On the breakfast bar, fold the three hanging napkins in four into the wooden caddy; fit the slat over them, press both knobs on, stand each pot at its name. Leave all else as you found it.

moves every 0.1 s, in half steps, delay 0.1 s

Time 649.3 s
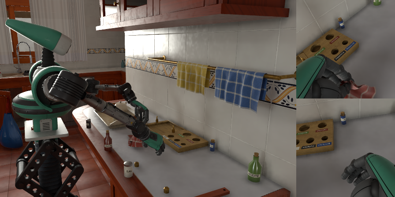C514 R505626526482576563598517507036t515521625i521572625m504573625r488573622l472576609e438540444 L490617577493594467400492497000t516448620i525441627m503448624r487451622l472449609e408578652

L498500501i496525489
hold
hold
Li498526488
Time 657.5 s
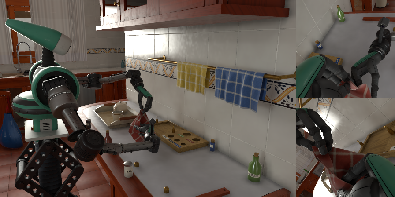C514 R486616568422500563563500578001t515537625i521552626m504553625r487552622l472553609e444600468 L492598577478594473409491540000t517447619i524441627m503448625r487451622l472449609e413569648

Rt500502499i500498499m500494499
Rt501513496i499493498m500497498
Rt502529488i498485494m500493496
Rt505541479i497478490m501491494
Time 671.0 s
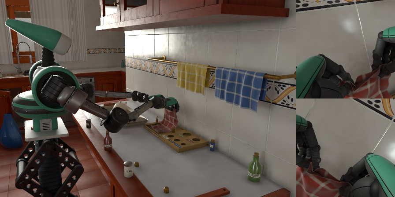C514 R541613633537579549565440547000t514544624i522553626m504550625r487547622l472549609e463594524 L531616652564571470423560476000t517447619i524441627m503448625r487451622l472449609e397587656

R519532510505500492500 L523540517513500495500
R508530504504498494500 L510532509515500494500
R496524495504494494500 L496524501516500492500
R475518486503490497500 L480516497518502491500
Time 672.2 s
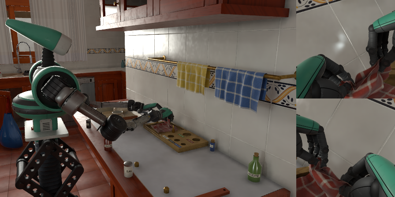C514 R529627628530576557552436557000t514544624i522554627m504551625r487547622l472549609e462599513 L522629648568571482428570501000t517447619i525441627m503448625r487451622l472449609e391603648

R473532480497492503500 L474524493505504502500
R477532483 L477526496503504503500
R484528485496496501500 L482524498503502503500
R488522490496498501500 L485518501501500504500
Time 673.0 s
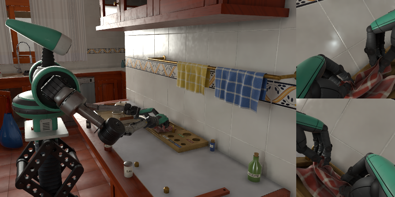C514 R522636625526578557551439561000t515545624i522555627m504551625r487547622l472549609e460601508 L516637645565574481426567505000t517447619i525441627m503448625r487451622l472449609e385606649

L498498507
R500500496
R498502494 L498500505
R496504495500500500500 L496502506502498499500
R493508494502500499500 L493506503
R490510495503500497500 L490508502501498497500
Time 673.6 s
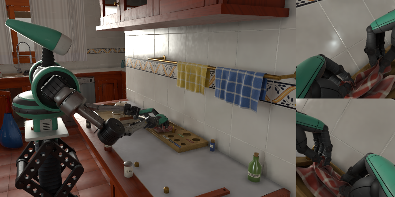C514 R522636625526578557551439561000t515545624i522555627m504551625r487547622l472549609e459602508 L515638645565574482426567505000t517447619i525441627m503448625r487451622l472449609e384607649

R490510495 L492506501
R494506496501500497500 L496502501
L499500503
L499500503
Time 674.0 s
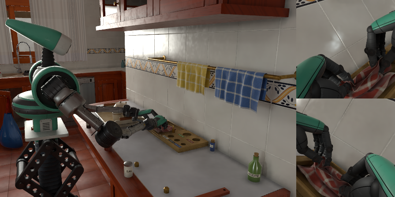C514 R520638624527577558550437560000t515545624i522555627m504551625r487547622l472549609e457605507 L514639644566573482427568505000t517447619i525441627m503448625r487451622l472449609e383608647

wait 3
Rt505532481i497476489m501490495r500501500l500501500 Lt503480488i495523490m501507496r500499500l500499500
Rt503515492i498489495m500500498r500508501l499506501 Lt501496497i496512494m501499498r500492501l499493501
Rt501492499i499506498m500512500r500516501l499516501 Lt499517504i497499498m501489500r500483501l499488500
Rt501482501i499509498m500515500r500518500l500518500 Lt499526505i498493499m501487501r500487500l500485500
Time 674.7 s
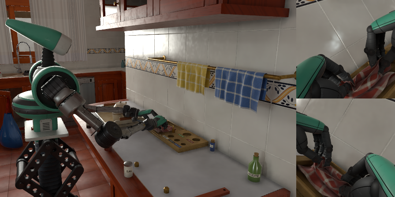C514 R520638624527576558549437560000t514544624i522555627m504551625r487549622l472551609e456605507 L514639644566573482427568505000t516447619i524440627m503447624r487449622l472447609e383609647

Rt500479502i499512499m500516501l501512500 Lt498530506i497493499m501485501r500492499l501490499
Rt500485502i500510500m500508501r500507499l501507499 Lt499518503i499493500m500492501r500495499l501493500
Rt500495500i500504500m500502500 Lt500505500i499498500m500497500
Lt500499500m500501500l500498500
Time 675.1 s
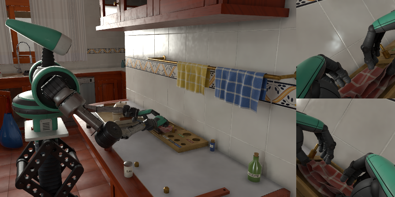C514 R520638624527577558549437560027t515526625i521567625m504568625r487566622l472568610e456605507 L514639645566573482427568505028t515475625i521433625m504432625r487435622l472433609e383608647

Rt500501500m500499500
hold
hold
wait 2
R497498499r500501500 L497498499m500499500r500499500l500499500
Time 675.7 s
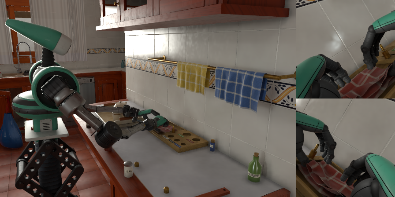C514 R520638624527577558549437560026t515526625i521567625m504567625r487568621l472570609e457605507 L514639645566573482427568505027t515474625i520433625m504433625r487432621l472431609e383608647

R492494496 L493494498
R489490493i500501500m500501500l500501500 L488490496i501499500
R488486490 L485484495
R485482488t500499500 L483482494t500501500r500499500l500499500
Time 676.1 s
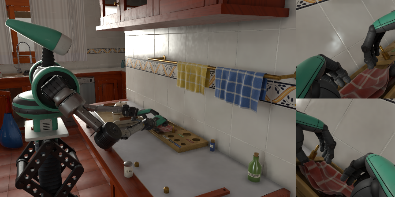C514 R519637623527577558550437560027t515526625i521568625m504568625r487569621l472570609e456605506 L512638644566573482427568505027t515474625i521432625m504432625r487432621l472430609e381608649

R482480487 L481478494e478480534
R482478485i500501500m500501500r500501500l500501500 L478476493500502500500i500499500m500499500l500499500e479470542
R479470482 L476468492t500501500e480450556
R477464479t500499500m500501500r500501500l500501500e504490464 L472460489499502498500t500501500m500499500r500499500l500499500e487414575
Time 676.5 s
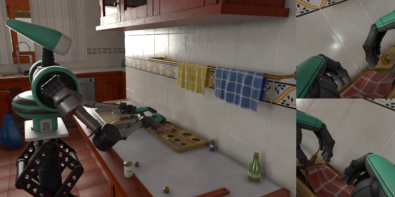C514 R515632620527577558549437560028t515525625i521569625m504569625r487569621l472571609e455606501 L508633643566573482427568505029t515475625i521431625m504431625r487431622l473429609e377604656

R472460476m500501500 L465454487m500499500e491392578
R472456476 L460456491e487402562
R478464481 L466468495e486436537
R484476487 L479480495e488466519
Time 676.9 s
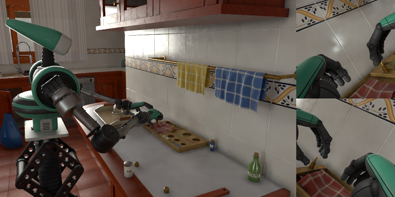C514 R510624615528576558549437560030t515524625i521569625m504570625r487570621l472572609e455604493 L501625642567572482428569505030t515476625i521431625m504430625r487430622l473428609e374584671

R493488494 L492488496501502502500e494486507
L497496499
R500500500
hold
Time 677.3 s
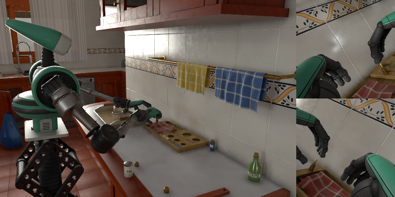C514 R508622614527577558549437560030t515524625i521569625m504570625r487570621l472572609e455603491 L499623641566573482427568505030t515476625i521431625m504430625r487430622l473428609e372580673

R498498501501500502500
R501494497502498506500 L498494501497500503500
R504490494502496510500 L496490501493502509500
R510484488501494519500 L495478504485504516500
R515476482502492527500 L491472505479506523500
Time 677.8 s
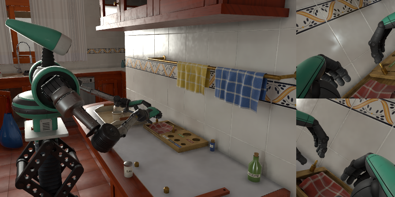C514 R508621614524577559551438560030t515524625i521569625m504570625r487570621l472572609e457601490 L498622641564574480425566504030t515476625i521431625m504430625r487430622l473428609e373578674

R518472479501492532500 L490466508475508524500
R515472477501492532500 L490468508475508524500
R514472480501492532500 L491468510474506522500
R514472480503492531500 L492468512474506522500
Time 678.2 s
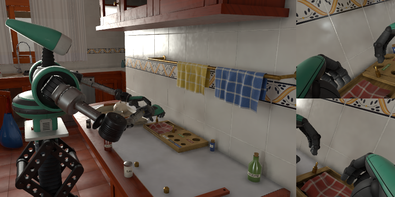C514 R510616610504579561559449563030t515524625i521569625m504570625r487570621l472572609e466586486 L496616642550579464415553498030t515476625i521431625m504430625r487430622l473428609e374567677

R516474479502494529500 L492472512474506521500e501488502
R516476481502496529500e509466495 L495474508475506518500e498502501
R513476482502494529500 L495476510477504517500e497508499
R509476484505494530500i500501500r500501500l500501500 L497474510477504517500t500501500i500499500
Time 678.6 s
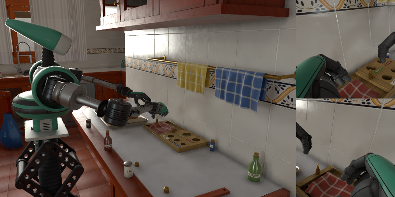C514 R513611606485577562566461564030t515524625i521569625m504570625r487570621l472572609e471572484 L494610644537577448408539492030t515476625i521431625m504430625r487430622l473428609e374563677

R511474483505494530500 L497474510476502515500
R512476485507496530500 L499476509473502514500e503512497
R513476484509500531500 L500476511471498513500e503520497
R513480482509502531500 L498478511468496512500e503522497
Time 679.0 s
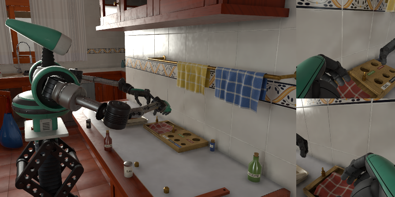C514 R515605602467569564570473566031t515524625i521570625m504570625r487571621l472572609e470575484 L493605645528570434404527488031t515476625i521430625m504430625r487430622l473428609e375565677

R513478482512504532500 L500478511467494510500e499522496
R513478482514506533500t500499500 L500480511467492508500l500499500e496524495
R513480482516508532500 L500482511465490509500e494526496
R513482482516510532500 L500480511464490507500e494526496
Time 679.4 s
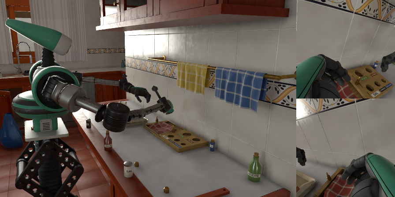C514 R517601599454554570577484562031t515524625i521570625m504570625r487571621l472573609e469577483 L493600647526555420403515479031t515476625i521430625m504430625r487430622l473428609e374569676

R512484485516510532500 L499482509465488504500e488528496
R512480487517510530500 L500480511465488504500e487528494
R511480489519510527500 L500482511467490504500e489528493
R511482489518510525500 L501480508468490501500e491530493
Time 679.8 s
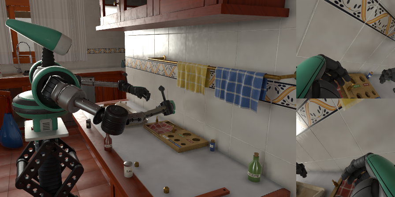C514 R519596596449534579583495556031t515523625i521570625m504570625r487571621l472573609e467580482 L493595649531534411405504468032t515476625i521430625m504430625r487430622l473427609e372575675

R511480494519510523500 L502480510470490499500e492534490
R511478496523508521500e487530505 L502480512470492494500e495538487
R510480498526504518500e483546517 L505480513471494490500e503544480
R515482499530504517500e482554526 L509482512469496486500e509550473
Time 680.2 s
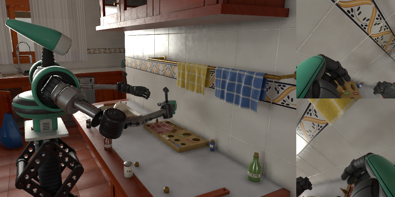C514 R522591595450513586587502550031t515523625i521570625m504570625r487571621l472573609e465584481 L494590651537514408408497462032t515476625i521430625m504430625r487430622l473427609e371581673

R516480503533504513500e479556536 L509482514468496484500e515556467
R516482503533504513500e477558543 L509482514470496481500e520558461
R511486502527504509500e480546539 L509486512475496484500e518546463
R507492502519502506500e485532529 L505492507482498487500e514532474
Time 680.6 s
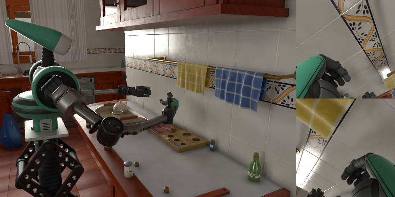C514 R525586595452489587588501548031t515523625i521570625m504570625r487571621l472573609e461595488 L496585653540490409408499460032t515476625i521430625m504430625r487430622l473427609e373592667

R503494501511502502500 L501494504491498493500e507518485
hold
R500498500
hold
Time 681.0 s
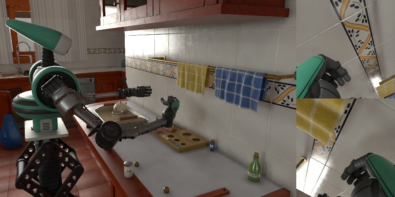C514 R526584595454480586588498547031t515523625i521570625m504570625r487571621l472573609e459599492 L497583654540480411409501459032t515476625i521430625m504430625r487430622l473427609e375597663

hold
L500500500 B500496500
B500487500
B500476500
R505500490501500502500 B500466499
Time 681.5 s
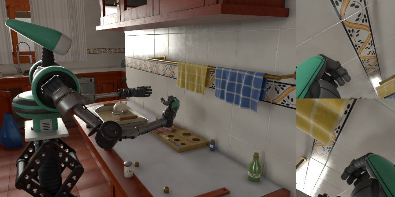C514 R527584594454480586588498547031t515523625i521570625m504570625r487571621l472573609e460599490 L498584653540479411409501459032t515476625i521430625m504430625r487430622l473427609e376597661

B500457499
B500450499
B500445499
B500442499
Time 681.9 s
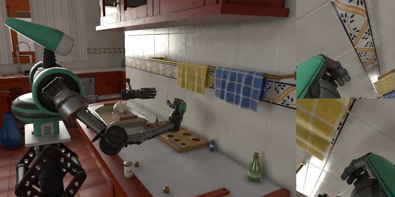C514 R535584578454479587589499547031t515523625i521570625m504570625r487571621l472573609e467599475 L506584637540480411409501459032t515476625i521430625m504430625r487430622l473427609e384597646

B500441499
B500442499
B500445499
B500451499
